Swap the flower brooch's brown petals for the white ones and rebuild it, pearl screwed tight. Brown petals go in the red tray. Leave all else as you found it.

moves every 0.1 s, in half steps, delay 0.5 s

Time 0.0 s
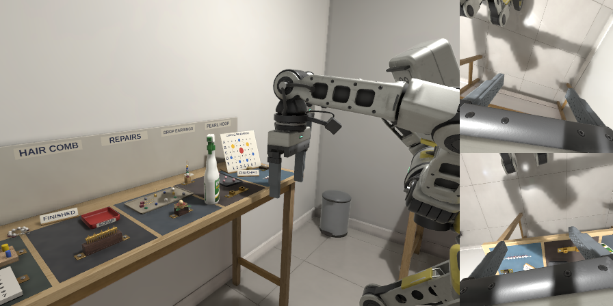C514 R568550500500600500440500420110e638510507 L531554391500600500440500420110e589513349

hold
R500496500 L500496500
R500488500e500488500 L500488500e500488500
R500476500e500474500 L500476500e500474500
R500464500e500462500 L500464500e500464500
R500456500e500460500 L500456500e500458500
R500448500e498458498 L500448500e500454502
R500448500e498458498 L500448500e500454502
R500456500e500458498 L500454500e500456500
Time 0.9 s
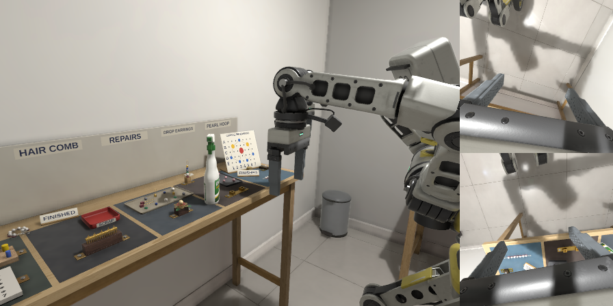C514 R568548500500600500440500420110e638509507 L531552391500600500440500420110e589512349

R500460500e500458500 L500460500e500458500
R500460500e500458500 L500460500e500458500
R500458500e500458500 L500458500e500458500
R500460500e500458500 L500460500e500460500
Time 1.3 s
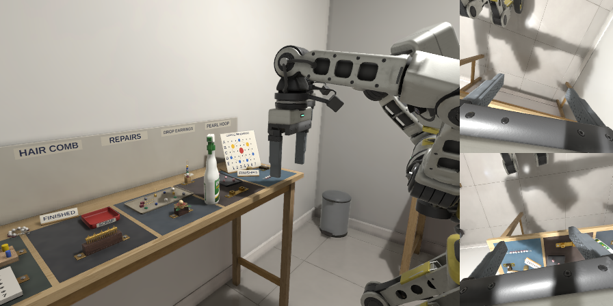C514 R568538500500600500440500420110e638500507 L531542391500600500440500420110e589503350

R500460500e500460500 L500462500e500460500
R500460500e500460500 L500462500e500460500
R500460500e500460500 L500460500e500460500
R500460500e500460500 L500458500e500460500
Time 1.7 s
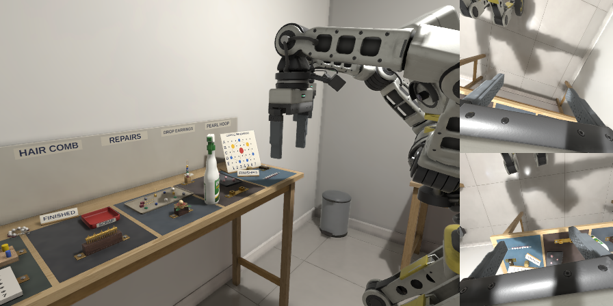C514 R568528500500600500440500420110e638491507 L531533391500600500440500420110e589494350

R500460500e500460500 L500460500e500460500
R500462500e500460500 L500462500e500460500
R500462500e500460502 L500462500e500460500
R500466500e500460502 L500466500e498462498
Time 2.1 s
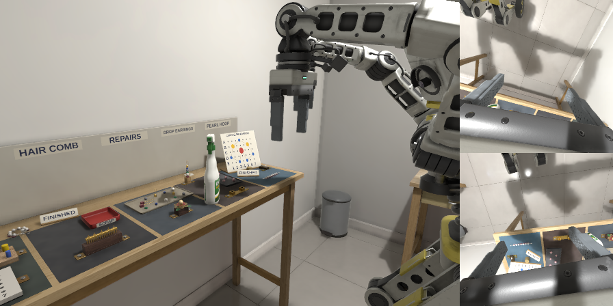C514 R568520500500600500440500420110e638482507 L531524391500600500440500420110e589485350

R500474500e502460504 L500474500e498466496
R500486500e502474504 L500486500e498478496
hold
hold
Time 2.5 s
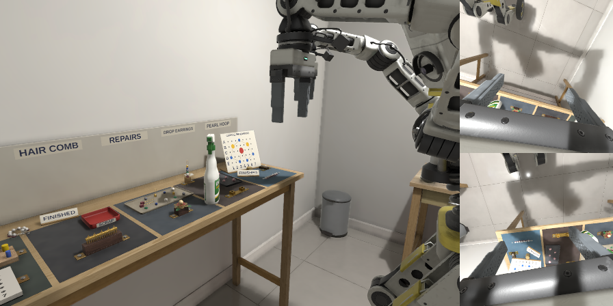C514 R568511500500600500440500420110e638474507 L531515391500600500440500420110e589476350

hold
R500498500
hold
B501500502
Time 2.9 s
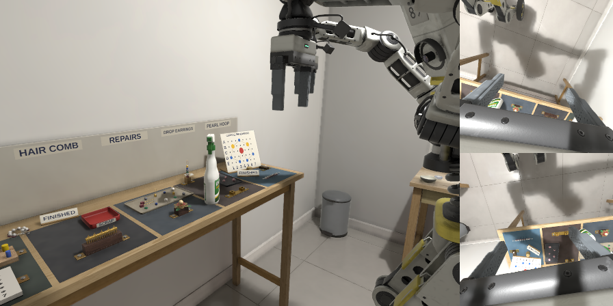C514 R568506500500600500440500420110e638466507 L531511391500600500440500420110e589469349

B503500508
B507500516
B511500525
R498500500 B514500534
L500500498 B517501542
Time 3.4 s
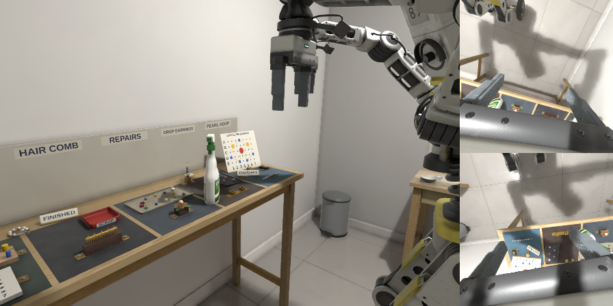C514 R568506500500600500440500420110e638466507 L531511391500600500440500420110e589469349

R498500498 B520501550
B523501556
B526501562
B528502568
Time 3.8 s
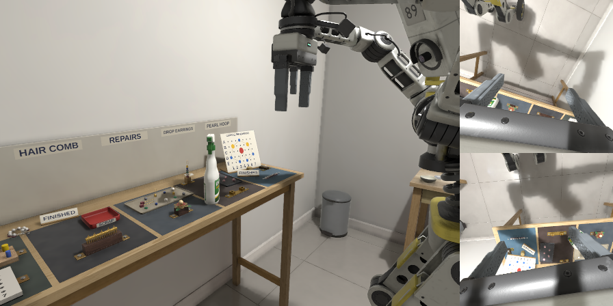C514 R560506496500600500446500416110e629466508 L531511384500600500446500416110e592469347

B530502573
B531502576
R500500498 L500500498 B533503579
B534503581
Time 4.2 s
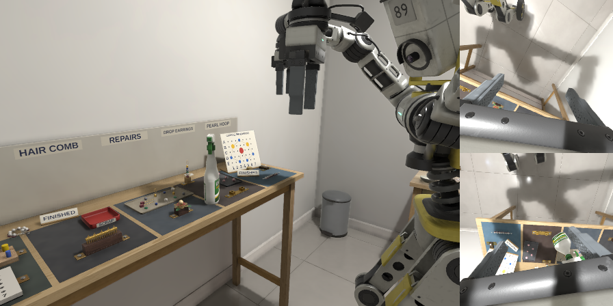C514 R545506485500600500458500409110e615466507 L533511371500600500458500409110e597469343

B534503582
B533502582
B533502582
B533502580
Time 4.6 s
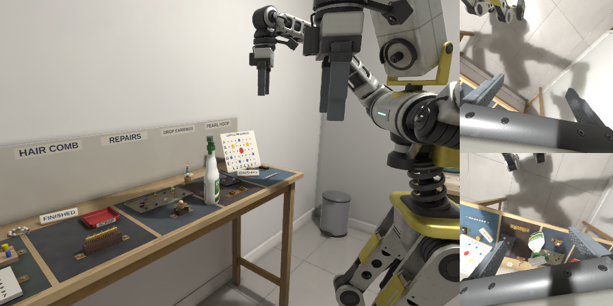C514 R525506465500600500479500402110e588466502 L538511351500600500479500402110e607469338

B532503577
B530503573
B528502569
B526501563
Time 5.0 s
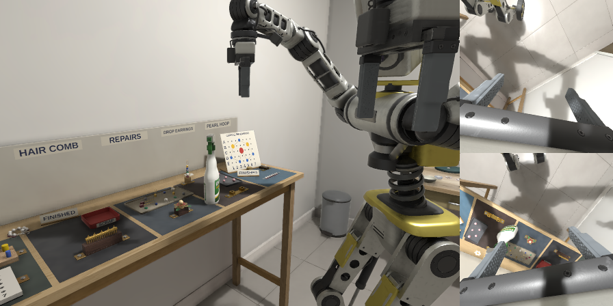C514 R508506437500600500504500400110e561466489 L550511330500600500504500400110e619469334

B524501557
B521501550
L500500500 B517501543
R500498502 B514500536
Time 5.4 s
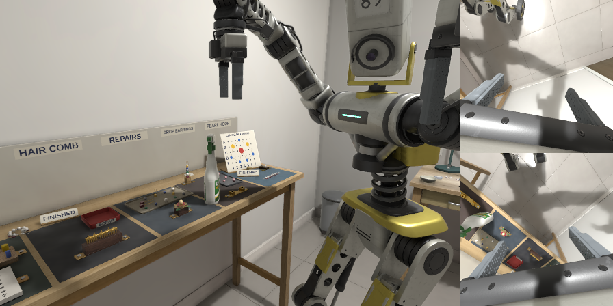C514 R500506409500600500527500404110e538466471 L564511314500600500527500404110e631469334

L500498502 B511500528
B508500519
R500500502 L498500500 B504500509
R500500502 L498500500 B503500500
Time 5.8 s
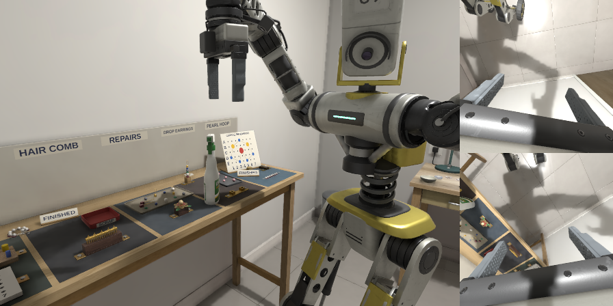C514 R497507386500600500544500410110e522466452 L578511304500600500544500410110e642469337

B505500490
B511500479
L496502500 B518500468
R496502500 B524499458
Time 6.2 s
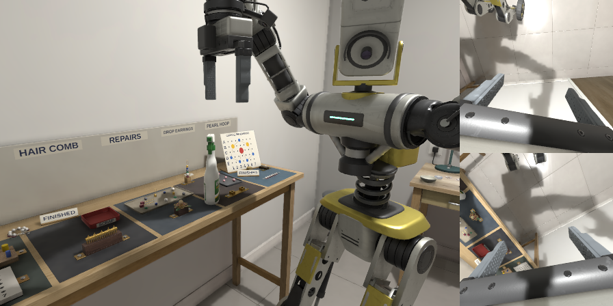C514 R497506378500600500549500413110e519466446 L583511302500600500549500413110e644469338

B529498449
R498500504 B533498441
L496500502 B536498435
B539498429
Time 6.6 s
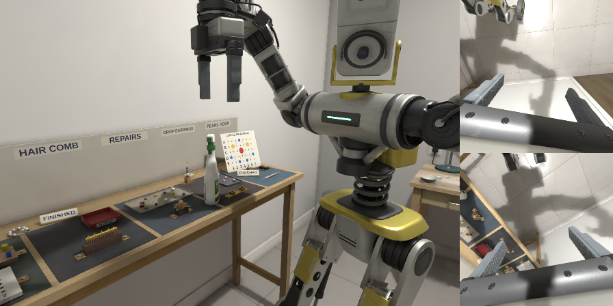C514 R493506381500600500545500411110e517466447 L575511301500600500545500411110e639469335

B542497424
B543497421
B544497421
B544497422
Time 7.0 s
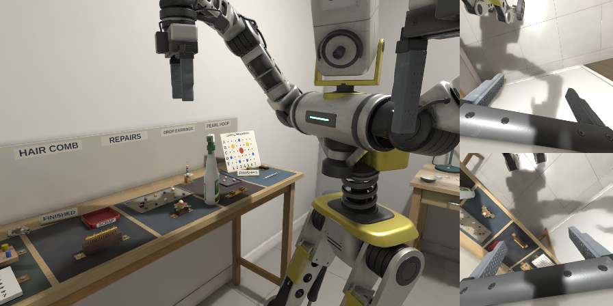C514 R473506394500600500530500405110e508466454 L541511301500600500530500405110e612469325

B542497423
B540497427
B538497432
L502498500 B534498438
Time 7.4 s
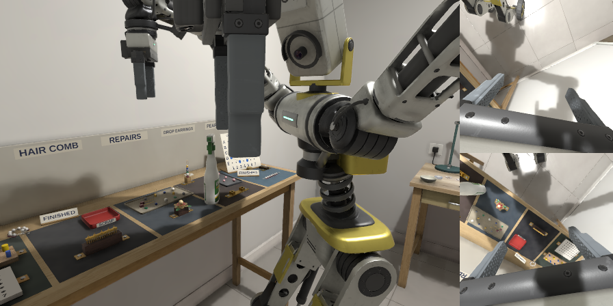C514 R446506419500600500505500400110e495466470 L488511312500600500505500400110e559469317

B530498446
B525499455
R502500498 B519499464
L502500496 B513500474
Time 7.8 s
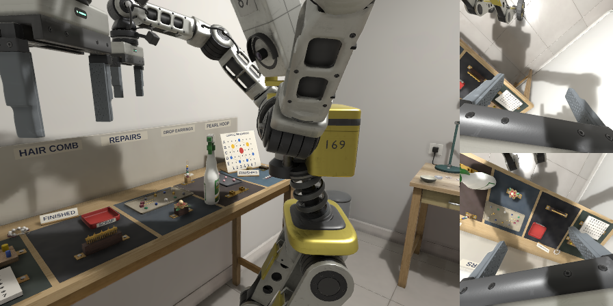C514 R431506443500600500485500401110e490466481 L451511330500600500485500401110e526469319

B508500486
R500498496 L504500496
hold
hold
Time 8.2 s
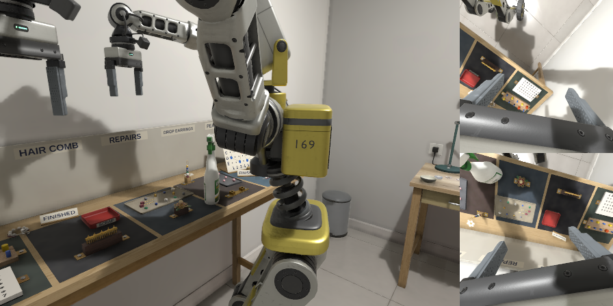C514 R423506463500600500470500405110e487466493 L425511348500600500470500405110e495469327

hold
hold
hold
L500504496
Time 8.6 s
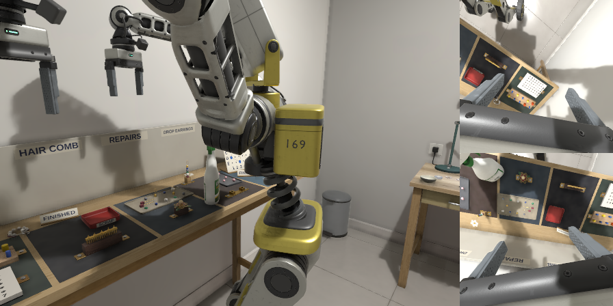C514 R421506468500600500466500406110e486466496 L419511353500600500466500406110e486469330

L503510492504504500500
L503520488506506499500
L504530482508508497500
L504540482512512497500
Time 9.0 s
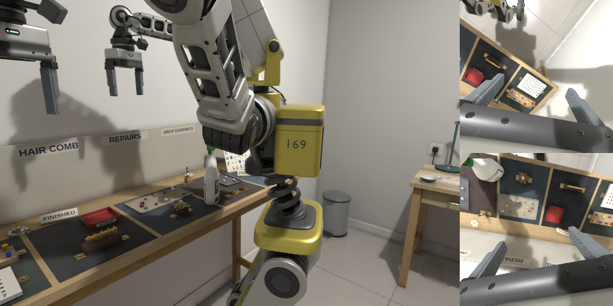C514 R421506467500600500466500406110e486466496 L420511353500600500466500406110e487469330

L506550485514516498500e506544466
L505560489516522498500
L504568496518526498500
L505576509522532501500
